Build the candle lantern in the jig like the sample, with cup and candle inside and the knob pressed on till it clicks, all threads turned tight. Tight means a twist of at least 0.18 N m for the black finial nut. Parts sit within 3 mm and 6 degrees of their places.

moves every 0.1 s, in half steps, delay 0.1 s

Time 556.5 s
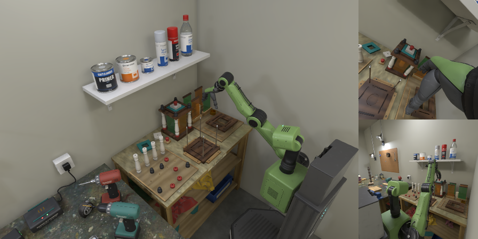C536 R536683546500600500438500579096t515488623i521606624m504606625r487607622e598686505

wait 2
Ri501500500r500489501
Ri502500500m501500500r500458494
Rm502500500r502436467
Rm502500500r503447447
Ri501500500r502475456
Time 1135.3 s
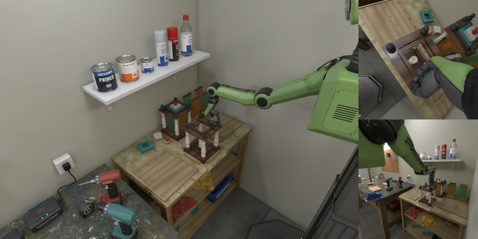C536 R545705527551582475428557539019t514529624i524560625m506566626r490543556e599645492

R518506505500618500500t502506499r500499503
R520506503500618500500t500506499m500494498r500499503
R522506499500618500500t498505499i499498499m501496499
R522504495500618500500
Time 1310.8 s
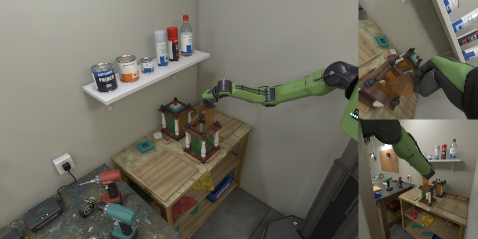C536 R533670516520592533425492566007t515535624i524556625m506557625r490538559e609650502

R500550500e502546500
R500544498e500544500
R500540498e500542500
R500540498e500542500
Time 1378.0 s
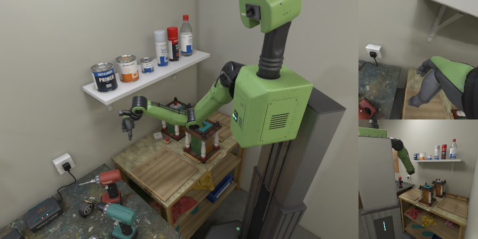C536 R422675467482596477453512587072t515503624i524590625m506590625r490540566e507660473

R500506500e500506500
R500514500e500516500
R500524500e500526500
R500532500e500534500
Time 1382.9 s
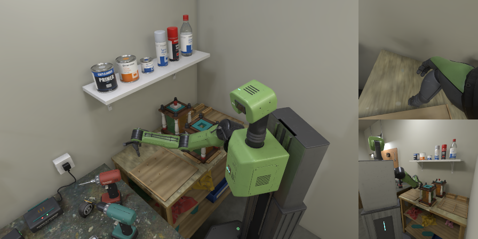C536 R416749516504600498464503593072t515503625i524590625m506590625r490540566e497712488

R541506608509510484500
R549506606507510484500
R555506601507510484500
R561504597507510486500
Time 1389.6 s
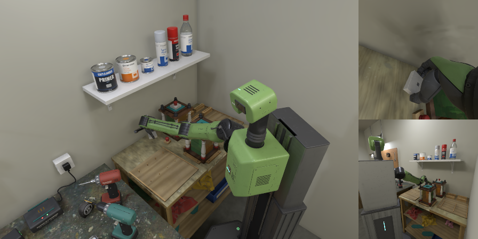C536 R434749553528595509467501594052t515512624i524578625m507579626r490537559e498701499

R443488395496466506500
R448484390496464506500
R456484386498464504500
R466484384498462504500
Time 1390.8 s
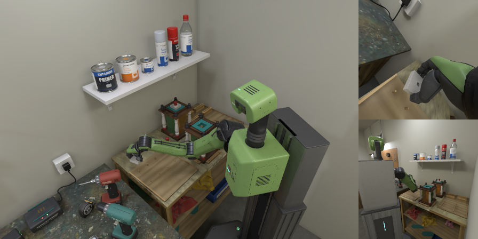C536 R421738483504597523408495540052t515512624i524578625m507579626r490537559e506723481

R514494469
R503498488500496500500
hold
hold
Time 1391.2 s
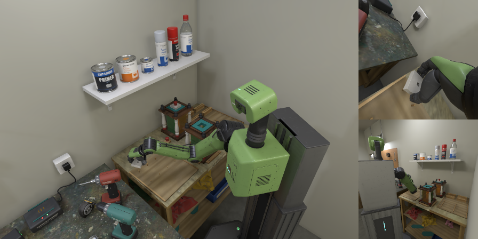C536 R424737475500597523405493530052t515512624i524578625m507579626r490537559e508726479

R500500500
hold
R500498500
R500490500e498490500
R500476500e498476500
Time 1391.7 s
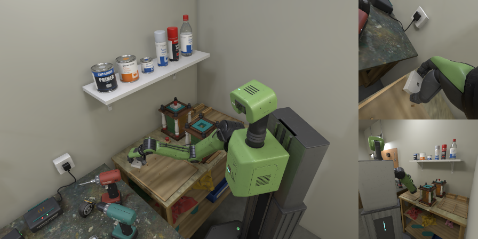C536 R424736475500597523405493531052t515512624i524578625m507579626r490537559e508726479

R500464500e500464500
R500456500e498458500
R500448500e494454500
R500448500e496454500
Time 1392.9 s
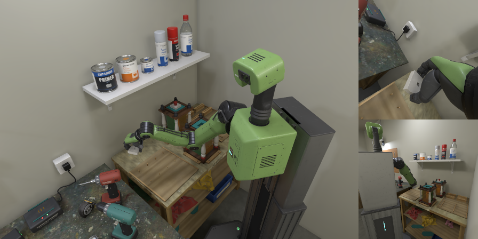C536 R424709475501597523405493531052t515512624i524578625m507579626r490537559e507701479

R500456500e498458500
R500456500e498458500
R500458500e500458500
R500458500e500456500
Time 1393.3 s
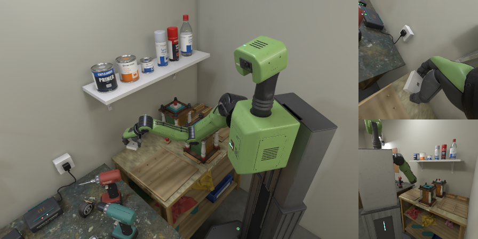C536 R424699475501597523405493531052t515512624i524578625m507579626r490537559e507691479

R500458500e502456500
R500464500e504458500
R502474500e506466500
R502488500e504482500
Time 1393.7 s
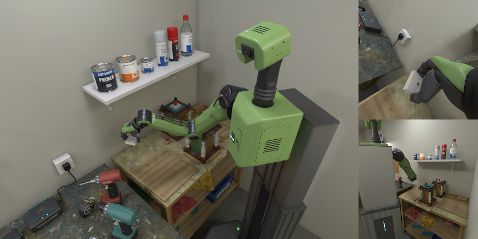C536 R424691475500597523405493531052t515512624i524578625m507579626r490537559e508682479

hold
hold
hold
R500496498
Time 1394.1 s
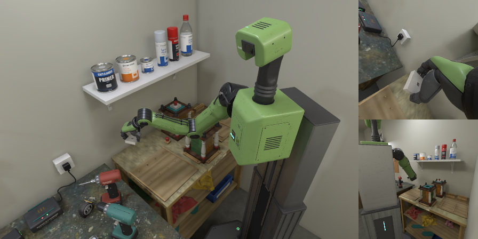C536 R424691476501597523405493531052t515512624i524578625m507579626r490537559e508680479

hold
B500500497
B500500488
R500500500 B500500476
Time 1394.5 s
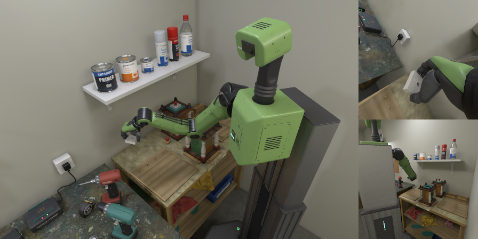C536 R424690476501597523405493531052t515512624i524578625m507579626r490537559e508680479

B500500463
R502500502 B500500453
R502500502 B500500443
B500500435
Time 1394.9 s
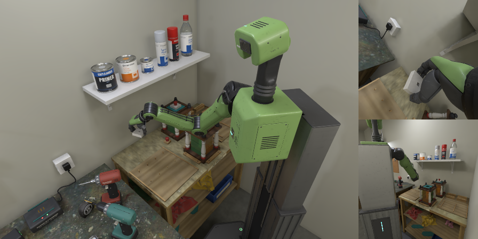C536 R433691493503597523409493542052t515512624i524578625m507579626r490537559e516680485

B500500428
R502498502500502500500 B500500424
B500500421
B500500420
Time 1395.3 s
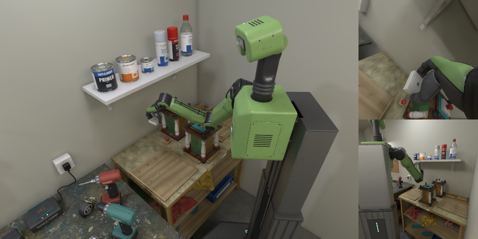C536 R455691521508597522421493561052t515512624i524578625m507579626r490537559e533680495

B500500420
B500500423
B500500428
B500500435
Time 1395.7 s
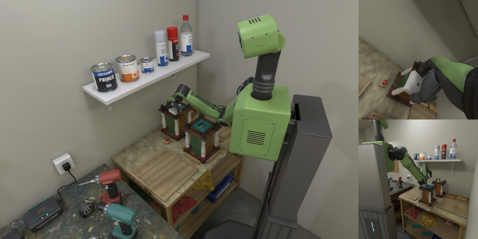C536 R484690545513597519437493577052t515512624i524578625m507579626r490537559e554680502

B500500443
R498500498 B500500453
B500500464
R498498498 B500500475
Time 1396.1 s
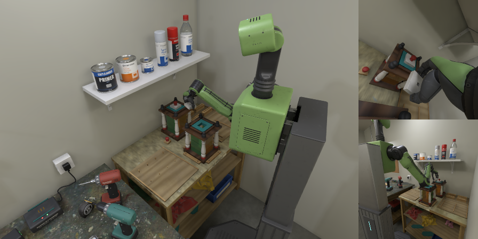C536 R507691558516597517450493586052t515512624i524578625m507579626r490537559e571680504

B500500487
R496498498500498500500
hold
hold
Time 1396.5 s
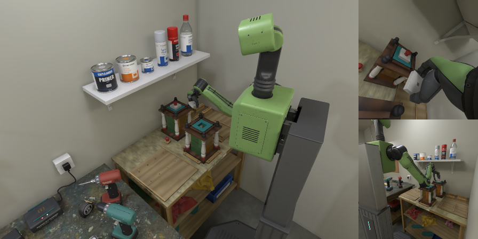C536 R512690560516597516452493588052t515512624i524578625m507579626r490537559e575680504

hold
hold
R499502486500496500500
R498508468500492498500
R501512442498486498500
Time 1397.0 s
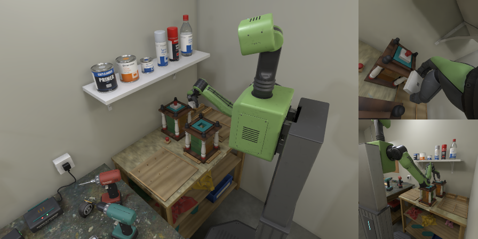C536 R512690559516597517451493587052t515512624i524578625m507579626r490537559e575680503

R506514422498480496500
R515520409496478494500
R523526409494480492500
R532530416492482490500
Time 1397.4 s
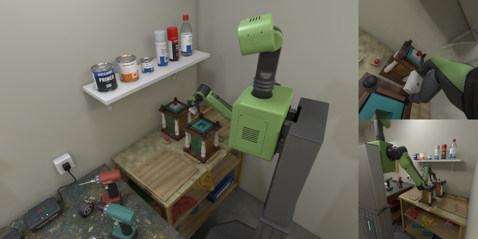C536 R513694544516597517440496580052t515512624i524578625m507579626r490537559e580686496

R536532428491486488500
R531528446493490488500
R522520463494494492500
R511510481
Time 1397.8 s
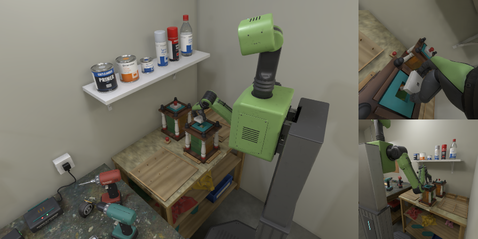C536 R521700528523596514431505573052t515512624i524578625m507579626r490537559e588691486

R504502494498498498500
hold
hold
hold
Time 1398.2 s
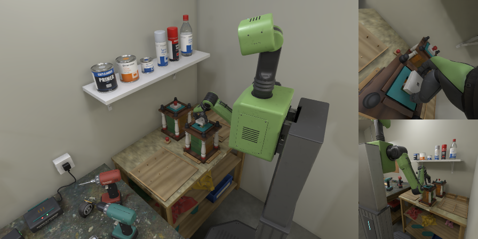C536 R522701526524596514431507572052t515512624i524578625m507579626r490537559e588691485

R500508496
R500518492498498502500
R502518494
R502510498
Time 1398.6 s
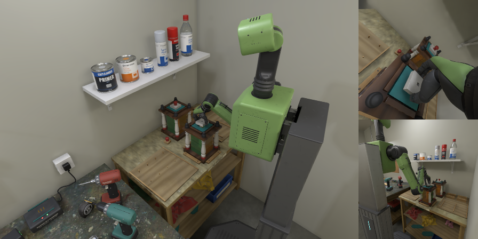C536 R522703525523596513430507571052t515512624i524578625m507579626r490537559e589691484

R500506500
R498504500
hold
hold
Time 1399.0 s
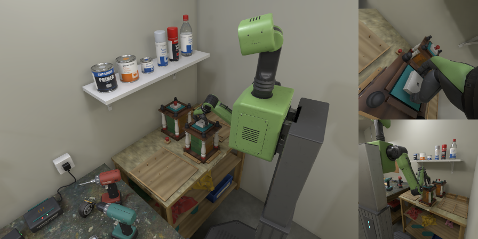C536 R522705525523597513430507571052t515512624i524578625m507579626r490537559e590691483

R500500502
R500502504
R500502506
R500500506
R500500504500500500500
R500502502
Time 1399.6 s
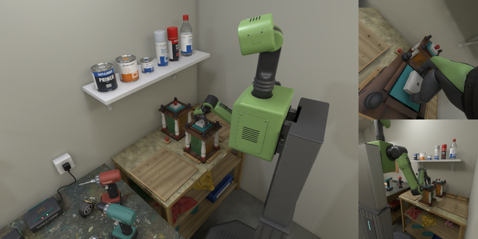C536 R522705526523596513430507572052t515512624i524578625m507579626r490537559e590691484

R500502498502500504500
R502502496502500506500
hold
hold
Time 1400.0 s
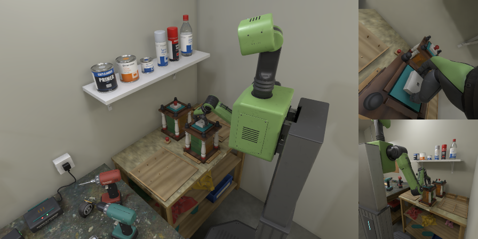C536 R522706526521597514430504572052t515512624i524578625m507579626r490537559e592691483

hold
Rt502526495i499487498m499487497
Rt500509499i500496499m500496499
Rt500499500i500501500m500501500
Rt500498500i500502500m500502500
Rt500497500i500503500m500503500
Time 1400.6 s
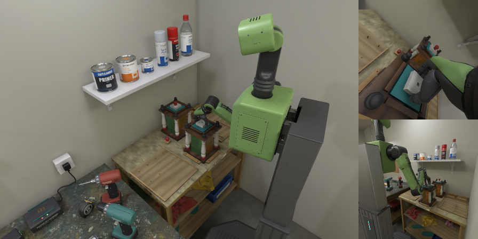C536 R522706526521597514430504572054t514510624i524579625m507580626r490537559e592691483

Rt500497500i500504500m500504500
Rt500493500i500510500m500508500r500501503
Rt501496500i499510500m500506500r500501504
Rt501498500i499509500r500501504
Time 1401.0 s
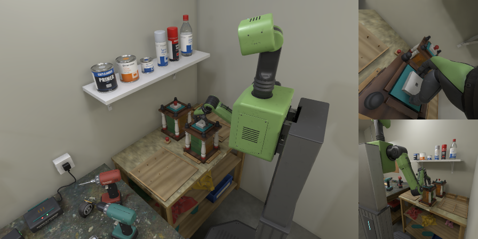C536 R522706526521597514430504572063t514506624i524583625m507585626r490538559e592691483

Rt501501500r500502504
Ri500499500r500502503
Rt500501500i500497500m499500500
hold
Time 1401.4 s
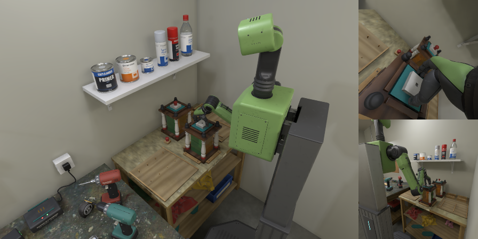C536 R522706526521597514430504572071t515504624i523592625m507588626r490540565e592691483

Ri500498500r500500501
Ri500498500
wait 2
R500490500
R500478500502502500500
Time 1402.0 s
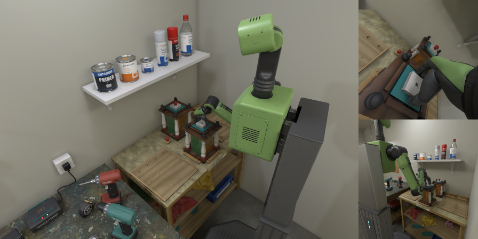C536 R522705526521597514430504572069t515505624i523588625m506588626r490540566e592691483

R500468500502504500500
R500466502
R497462510504502500500
R497462518508500502500
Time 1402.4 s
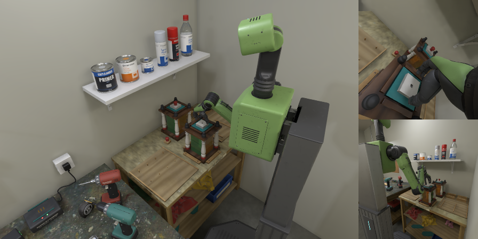C536 R522699527521597515432503573069t515505624i523588625m506588626r490540566e589691486

R495470526510498502500
R495480526510498502500
R497488518
hold
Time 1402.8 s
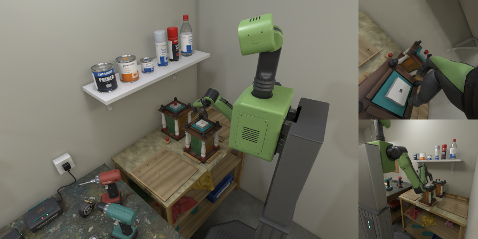C536 R521693532520596522431498572069t515505624i523588625m506588626r490540566e588688490

hold
hold
B500500503
B500500511
B500500525
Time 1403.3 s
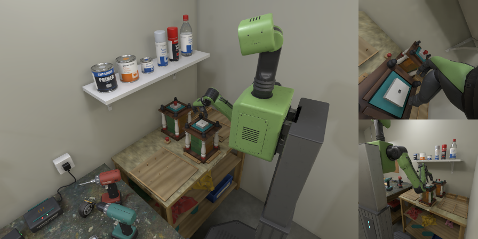C536 R521693532520596522431497572069t515505624i523588625m506588626r490540566e588688491

R498500498500498500500 B500500538
B500500550
B500500560
R498500500 B500500568
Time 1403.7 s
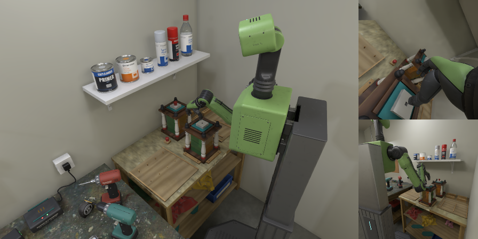C536 R506693525517596525422497563069t515505624i523588625m506588626r490540566e575688492

B500500574
B500500577
B500500579
B500500578
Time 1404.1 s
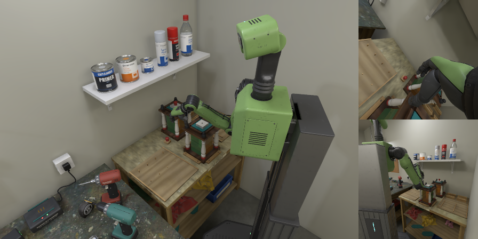C536 R485693510512596527412497547069t515505624i523588625m506588626r490540566e561688491

B500500574
B500500569
B500500561
B500500551
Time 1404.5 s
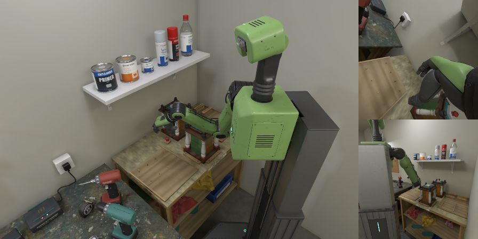C536 R463693485505596529403497525069t515505624i523588625m506588626r490540566e540688485

B500500539
B500500527
B500500514
R502500502
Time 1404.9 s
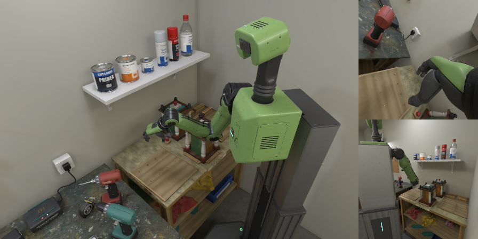C536 R455693473502596530401497514069t515505624i523588625m506588626r490540566e533688482

hold
R502500502500500500500
hold
hold
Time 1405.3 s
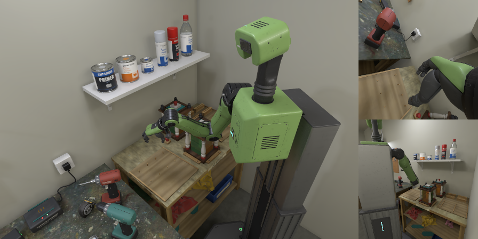C536 R455693473502595530401497514069t515505624i523588625m506588626r490540566e533688482

R498502500500502500500t500501500i500499500m500499500
R493512510498508498500t500510500i500491500m500491500
R485524523496516498500t500512500i500488500m500488500
R474542541494526496500t500512500i500488500m500488500
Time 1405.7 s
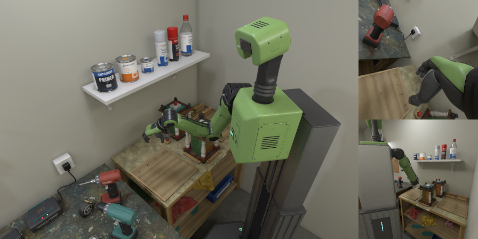C536 R454696476504596528402499520054t515512624i523581625m506581626r490540566e533688483

R465558556490536497500t500504500i500498500m500498499
R463566568490542497500t501513498i500494499m500494498r500500498
R468568578492546498500t500499500i500499500m500499500r501500500
R476568583492546498500t500509499i500493499m500493499r500500499
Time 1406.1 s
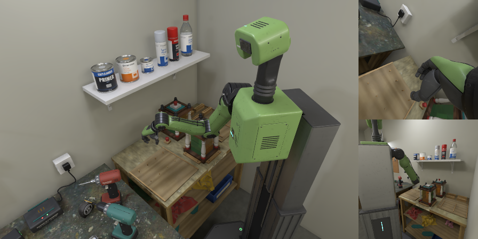C536 R448707487513597520410503543039t516521624i523575625m506575624r490540565e531686485

R484566585494546500500t499497501i500501501m500501501r500500501
R492564588496546500500i500501500
R498562590496548502500
R507558594498548504500t500498500
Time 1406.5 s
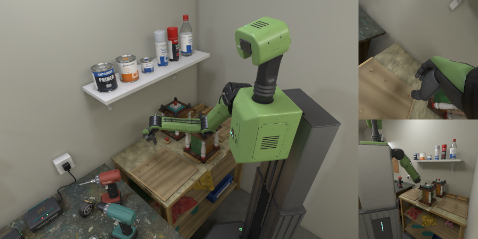C536 R445722504519598510430507571039t515521624i523574625m506574625r490540566e527683489

R515556593500546504500
R523552595500546504500
R529548595502546504500
R537544594504546504500
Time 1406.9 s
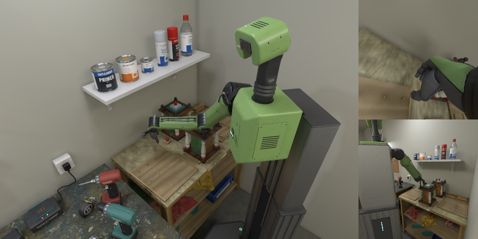C536 R448734523518598502458506591040t515519624i523574625m506575625r490540566e524679493

R543542592504546506500
R548538588506544506500
R552532582506542506500
R545522562506532504500
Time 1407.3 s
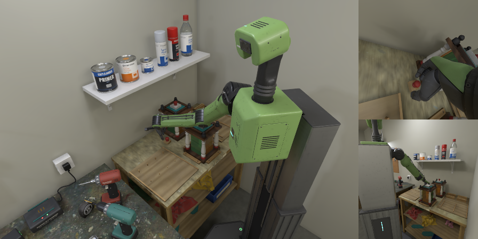C536 R458744544515599499493502600040t515519624i523575625m506575625r490540566e521675497

R532512542504522502500
R517504521502512502500
R508500506
hold
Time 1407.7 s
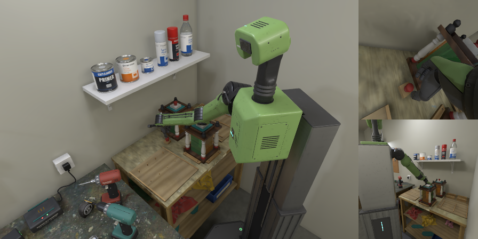C536 R462745550513599500504500600040t515519624i523575625m506575625r490540566e520673498

hold
hold
hold
R500508498500492500500
R502518498500484500500
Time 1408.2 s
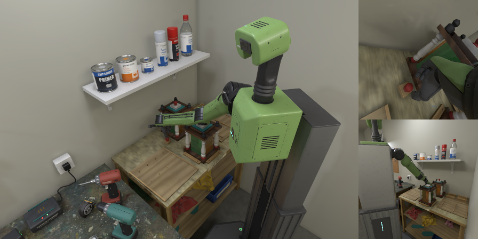C536 R463745550514599500504500600040t515519624i523575625m506575625r490540566e521674498

R502528498500478500500
R502532498500474500500
R502530498500474500500
R500524500500478500500
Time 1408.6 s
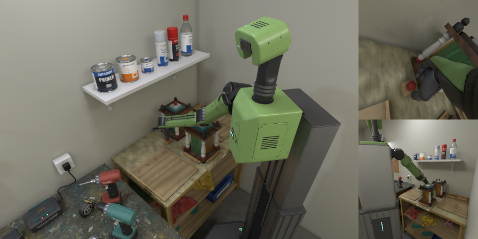C536 R463750550514599502489500599040t515519624i523575625m506575625r490540566e524675498

R500518500500484500500
R500514500500488500500
hold
R500502500500498500500
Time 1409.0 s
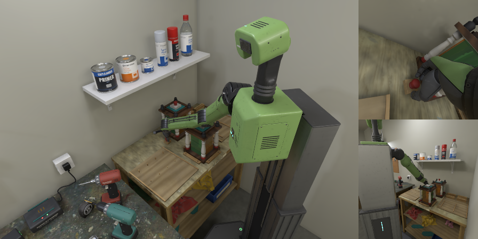C536 R463755550513599503476500597040t515519624i523575625m506575625r490540566e525676497

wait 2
Rt500505500i500496500m500495500
hold
Rt500505500i500496500m500495500
Rt500504500i500496500m500495500
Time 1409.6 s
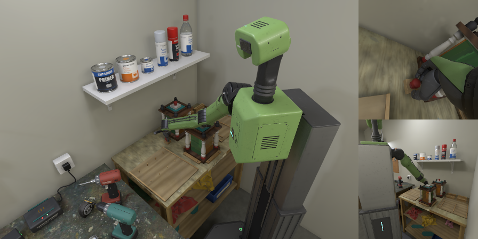C536 R463755550513599503475500597034t515523624i523572625m506571625r490540566e526676497

Rt500504500i500496500m500495500
Rt500504500i500496500m500495500
Rt500504500i500496500m500495500
Rt500504500i500496500m500495500
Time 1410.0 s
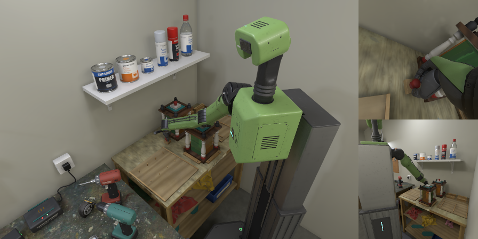C536 R463755550513599503475500597023t515527624i523567625m506565625r490540566e526676497

Rt500499500i500501500m500495500
Rt500499500m500495500
Rt501509498i500496499m500496498
Rt502527491i499487497m500491495r500500497
